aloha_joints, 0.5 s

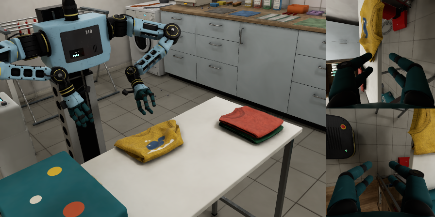R joints 106 68 -125 142 63 -59 78, 363 -171 68, 28 19 -94, 96 1 29, 34, tips 19 -25 131, 19 25 131, -19 25 131, -19 -26 131. L joints 74 54 -127 135 -24 -68 115, 424 119 38, 85 -26 -46, -48 0 -88, 35, tips 19 25 131, 19 -26 131, -19 -26 131, -19 26 131. Torso joints 662. Base. Camera 1433 -610 688, -69 56 -47, 65 75 -6
[1.297, 0.950, -2.212, 2.362, -0.418, -1.193, 2.014, 0.31, 0.019, 0.025, 0.131, 0.019, -0.026, 0.131, -0.019, -0.026, 0.131, -0.019, 0.026, 0.131, 1.855, 1.193, -2.179, 2.484, 1.099, -1.027, 1.356, 0.31, 0.019, -0.025, 0.131, 0.019, 0.025, 0.131, -0.019, 0.025, 0.131, -0.019, -0.026, 0.131, 0.662, 0.000, 0.000, 0.000]

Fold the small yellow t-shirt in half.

[1.182, 0.866, -2.149, 2.268, -0.498, -1.235, 2.028, 0.31, 0.019, 0.025, 0.131, 0.019, -0.025, 0.132, -0.019, -0.026, 0.132, -0.019, 0.026, 0.131, 1.545, 1.123, -2.175, 2.491, 0.299, -1.018, 1.716, 0.31, 0.019, -0.025, 0.131, 0.019, 0.025, 0.131, -0.019, 0.025, 0.131, -0.019, -0.025, 0.130, 0.662, 0.000, 0.000, 0.000]
